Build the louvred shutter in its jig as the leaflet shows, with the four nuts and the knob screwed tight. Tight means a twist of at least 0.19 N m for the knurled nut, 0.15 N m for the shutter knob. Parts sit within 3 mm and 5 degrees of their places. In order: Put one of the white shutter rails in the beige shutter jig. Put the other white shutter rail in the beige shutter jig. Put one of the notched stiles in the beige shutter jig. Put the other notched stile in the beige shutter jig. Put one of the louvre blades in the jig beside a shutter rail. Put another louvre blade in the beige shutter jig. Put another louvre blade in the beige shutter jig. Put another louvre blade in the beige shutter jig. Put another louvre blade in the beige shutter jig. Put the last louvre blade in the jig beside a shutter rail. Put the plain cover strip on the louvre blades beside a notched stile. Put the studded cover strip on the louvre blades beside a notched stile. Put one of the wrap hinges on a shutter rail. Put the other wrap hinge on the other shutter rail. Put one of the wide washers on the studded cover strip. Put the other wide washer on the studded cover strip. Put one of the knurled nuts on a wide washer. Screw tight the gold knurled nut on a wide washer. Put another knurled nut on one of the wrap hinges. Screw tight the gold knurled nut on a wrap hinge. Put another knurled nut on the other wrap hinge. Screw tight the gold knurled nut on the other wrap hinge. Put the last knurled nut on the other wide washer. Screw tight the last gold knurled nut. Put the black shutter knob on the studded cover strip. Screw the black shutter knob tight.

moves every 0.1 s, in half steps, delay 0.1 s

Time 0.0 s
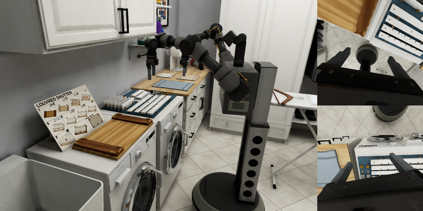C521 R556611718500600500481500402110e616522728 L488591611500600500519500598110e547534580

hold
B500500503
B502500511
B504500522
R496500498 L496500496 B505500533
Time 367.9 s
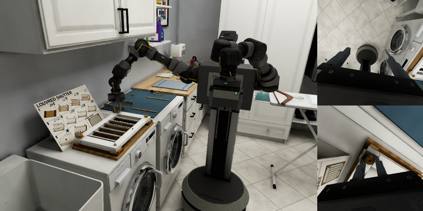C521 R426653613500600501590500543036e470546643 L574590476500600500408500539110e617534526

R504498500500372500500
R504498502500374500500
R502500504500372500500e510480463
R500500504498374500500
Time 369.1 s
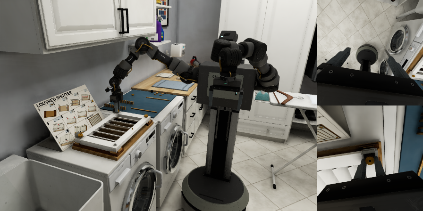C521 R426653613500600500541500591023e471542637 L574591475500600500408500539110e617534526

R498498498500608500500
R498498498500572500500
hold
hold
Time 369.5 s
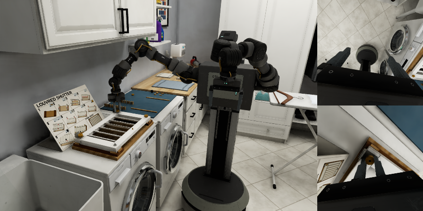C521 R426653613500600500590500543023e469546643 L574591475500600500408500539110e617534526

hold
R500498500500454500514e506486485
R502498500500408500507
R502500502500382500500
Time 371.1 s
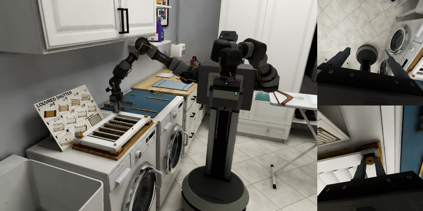C521 R426653613500600501546499589025e471543638 L574591475500600500408500539110e617535526

R498498498498610500514
R500498498500528500505
R502498500500436500500
R502498500500384500500e512474469
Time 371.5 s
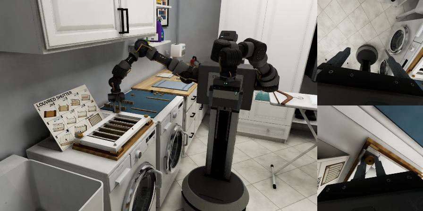C521 R426653613500600500590500543027e469546642 L574591475500600500408500539110e617534526

R504500502500374500500
R502500502500374500500
R502500504498372500500
R502500504498374500500e510482463
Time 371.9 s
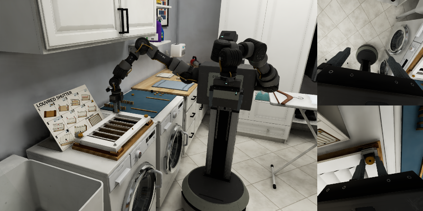C521 R426653613500600501527499596030e471542636 L574591475500600500408500539110e617535526

R500498502500390500487
R500498500500472500500
R500500498500564500500
R500500498500616500500
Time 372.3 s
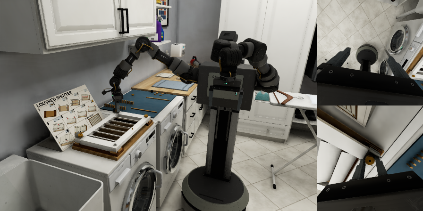C521 R426653613500600501464499593029e473539630 L574591475500600500408500539110e617535526

R500500498500626500500
R500500498500628500500
R498500498500628502500e490520533
R498500498500626502500
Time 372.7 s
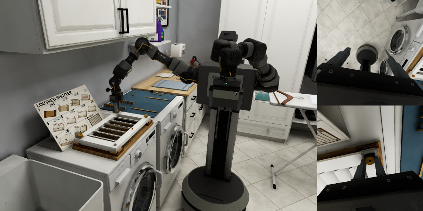C521 R426653613500600500547500588025e471543638 L574591475500600500408500539110e617535526

R498500498500610500514
R500500498498528500505
R502500500498436500500
R504500502500384500500e510474467
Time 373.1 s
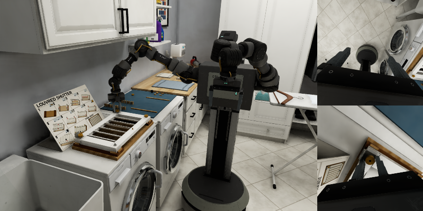C521 R425653613500600500590500543039e469546643 L574591475500600500408500539110e617534526

R502498500500374500500
R502498500500372500500
R502500502500372500500
R501500506500372500500
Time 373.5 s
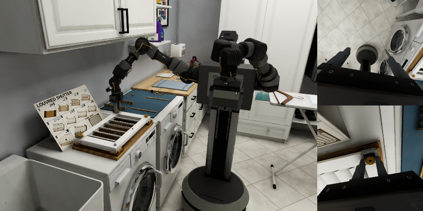C521 R426653613500600500528500596030e471542636 L574591475500600500408500539110e617534526

R500500504500388500487
R500498500500470500500e503496488
R502498498500558500500
R500500496498608502500
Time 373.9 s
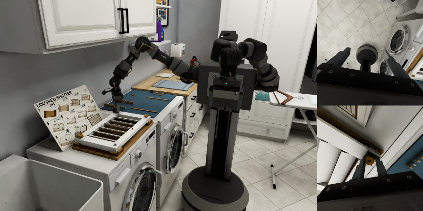C521 R426653614500600501464499593026e473539630 L574591475500600500408500539110e617534526

R500500498498618502500
R498500498500620500500e492516531
R498500498500620500491
R498500498500620500500
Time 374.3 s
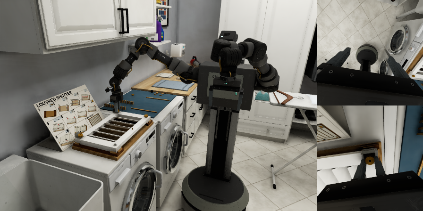C521 R426653613500600500540500592025e471542637 L574590476500600500408500539110e617534526

R498498498500610500500
R498498498500572500500
R500498498500528500500
hold
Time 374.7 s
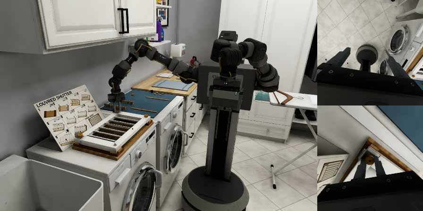C521 R426653613500600501590499543025e469546643 L574591476500600500408500539110e617534526

hold
R500498500
R500498500500476500514
R502498500500432500506e506484481
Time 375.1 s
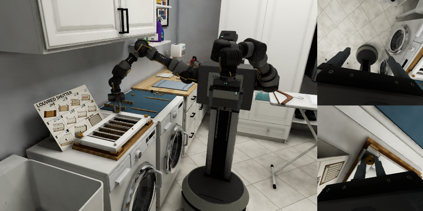C521 R426653613500600500591499542025e469547643 L574591475500600500408500539110e617534526

R502498500500396500500
R502500502500384500500
R502500502500382500500e510478467
R502500504500382500500
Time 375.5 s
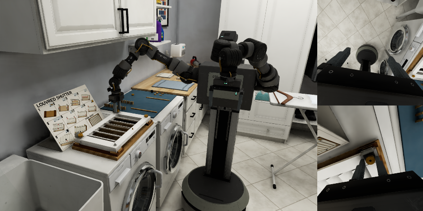C521 R426653613500600501542499591031e471543638 L574591475500600500408500539110e617534526

R502498504500382500500
R502500502498382500500
R500500502500434500487
R500500500500526500500e500502504
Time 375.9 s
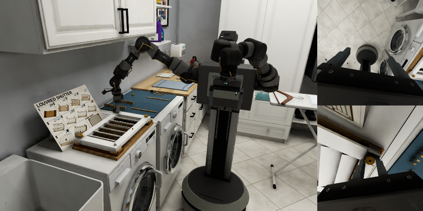C521 R426653614500600500463500593031e472540631 L574591475500600500408500539110e617534526

R500500498500598500500
R500500498498624500500
R500500496500628500500
R500500496500628500493e490520533
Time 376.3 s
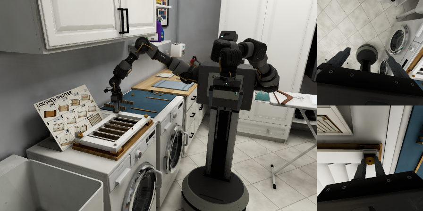C521 R426653613500600500526500597023e472541635 L574591475500600500408500539110e617535526

R498500496500626500504
R498500498500628502500
R498500498500574502515
R500500498498478500507
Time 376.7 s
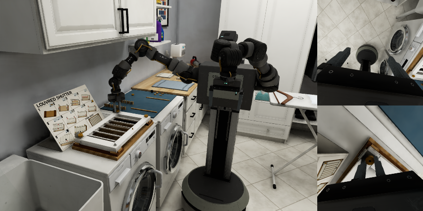C521 R426653613500600501591500542030e470546642 L574591475500600500408500539110e617534526

R504498500500404500500e509478475
R504498502500376500500
R502498502500374500500
R502500502500372500500e510480463
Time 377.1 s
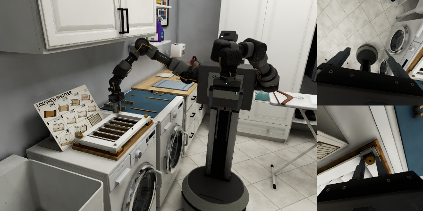C521 R426653613500600500548500588030e471543639 L574591475500600500408500539110e617534526

R502500502500374500500
R502500504500374500500
R500498502500428500487
R500498500500520500500
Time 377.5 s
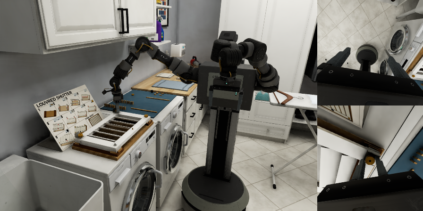C521 R426653614500600501464499593030e473540631 L574591475500600500408500539110e617535526

R500500498498596500500e493510527
R500500498498624500500
R500500498500628500500
R498500498500628500492
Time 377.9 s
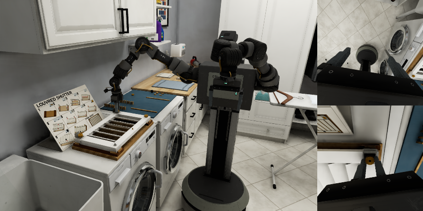C521 R426653613500600500526500597024e472541635 L574591475500600500408500539110e617534526

R498500498500626500500
R498500498500628500500e490524531
R498500498500574500515
R500500498500478500506
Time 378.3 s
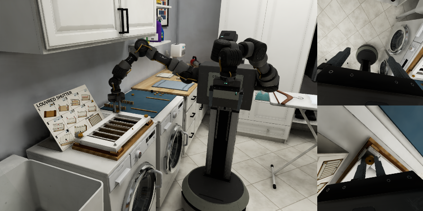C521 R426653613500600501591500542024e470546642 L574591475500600500408500539110e617534526

R502500500500404500500
R504500502500376500500
R504500502498372500500e512476467
R502500502498372500500
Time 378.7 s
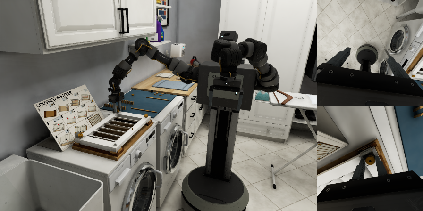C521 R426653613500600501549499587030e470544639 L574591475500600500408500539110e617534526

R502498502500372500500
R500498502500372500500
R500500502500426500487
R500500500500516500500
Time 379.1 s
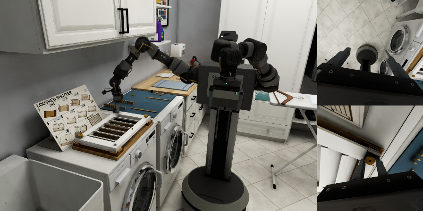C521 R426653614500600501464500593030e472540631 L574591475500600500408500539110e617534526

R502500498500588500500
R500500498500616500500e494512532
R500500498500620500500
R500500498500620502492
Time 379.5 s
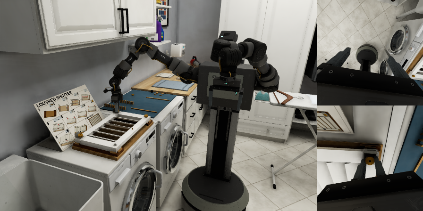C521 R426653613500600501520499598025e472541634 L574591476500600500408500539110e617534526

R500500498500618502500
R498498498498618500500
R498498498498592500500e494516521
R500498498500548500500
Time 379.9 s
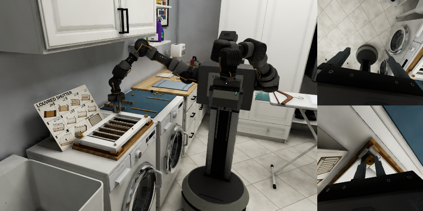C521 R426653613500600500586500551024e470545641 L574591475500600500408500539110e617535526

hold
hold
hold
R502498500500454500515
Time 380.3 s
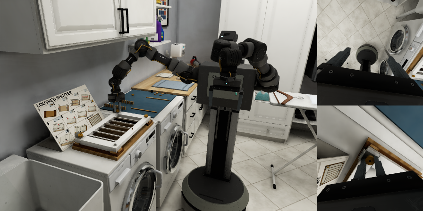C521 R426653613500600501591499541024e469546642 L574591475500600500408500539110e617534526

R502498500498406500506
R502498500500384500500
R502500500500384500500
R502500502500382500500e510480465
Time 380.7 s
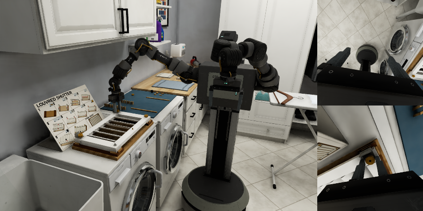C521 R426653613500600501551499586030e471544639 L574591475500600500408500539110e617534526

R502500504500380500500
R502500504500382500500
R502500502500400500487
R500498500498480500500
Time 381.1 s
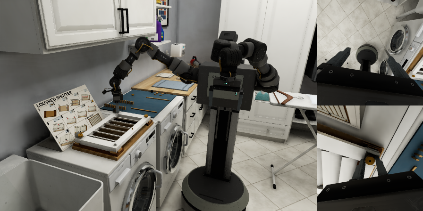C521 R426653614500600501471499596026e472540632 L574591475500600500408500539110e617535526

R500498498498568500500e496506520
R500498498500616500500
R500498498500624500491
R498498498500626502500
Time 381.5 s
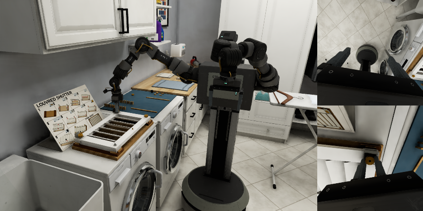C521 R426653613500600500515500599025e472541634 L574591475500600500408500539110e617534526

R498498498500626502500
R498498498500626500500e490522531
R498498498500612500514
R500498498500528500505
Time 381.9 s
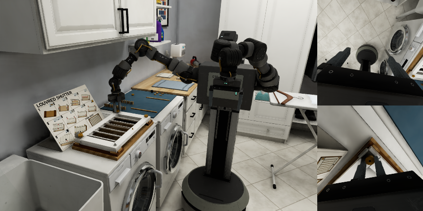C521 R426653613500600501586500551025e470545641 L574591475500600500408500539110e617534526

R502498500500436500500
R504500502500384500500
R502500502500374500500e512474465
R502500502500372500500
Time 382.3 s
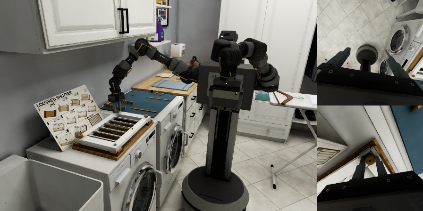C521 R426653613500600500558500582030e470544640 L574591475500600500408500539110e617534526

R502500502500374500500
R502500502500372500500
R500498502500388500487
R502498502500474500500e503496490
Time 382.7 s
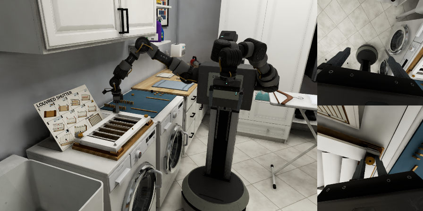C521 R426653613500600501473499596030e472540632 L574591475500600500408500539110e617534526

R502500500498564500500
R502500498498616500500
R500500498498626500500
R500500498500630500491e490520533
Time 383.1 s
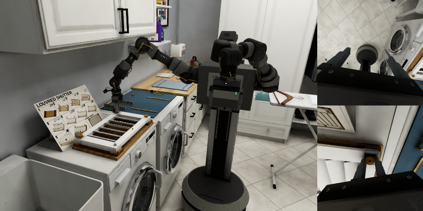C521 R426653613500600500514500599025e472541634 L574591475500600500408500539110e617535526

R500500496500628500500
R498500496500626500500
R498500498500610500514
R500500498498528500505
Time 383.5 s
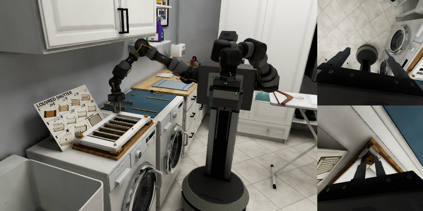C521 R426653613500600501586500551025e470545641 L574591475500600500408500539110e617534526

R502500500500436500500e506484483
R502498500500384500500
R502498502500372500500
R502498502500372500500
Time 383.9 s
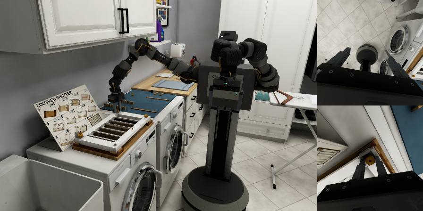C521 R426653613500600500558500582030e470544640 L574591475500600500408500539110e617534526

R502500504500374500500e511478461
R502500502500374500500
R502500502500388500487
R500498500500468500500
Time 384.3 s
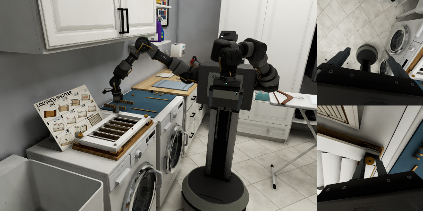C521 R426654614500600501473499596030e472540632 L574591475500600500408500539110e617534526

R500498500500558500500
R500500498498608500500
R500500498498618500500e492514533
R500500498500618500500
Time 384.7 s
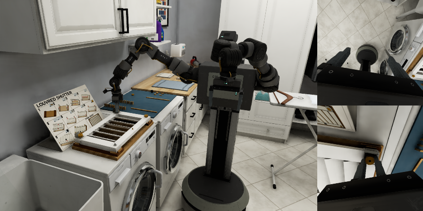C521 R426653613500600500510500600024e472541634 L574591475500600500408500539110e617534526

R498500498500620500492
R498500498500618500500
R498500498500610500504
R498500498500572500500
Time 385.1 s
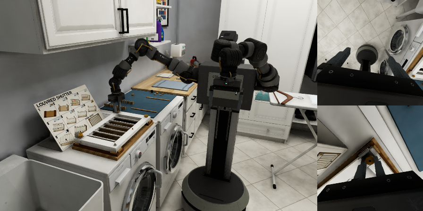C521 R426653613500600500580500560023e470545641 L574591475500600500408500539110e617534526

hold
hold
hold
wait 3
R500500500500454500514
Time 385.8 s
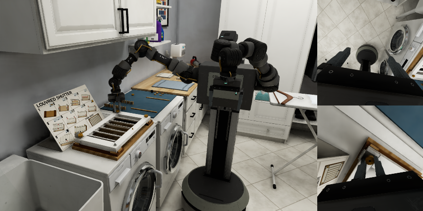C521 R426653613500600500591500541023e469547643 L574591475500600500408500539110e617534526

R502500500500408500507e509478473
R502500502500384500500
R502498502500382500500
R502498502500384500500
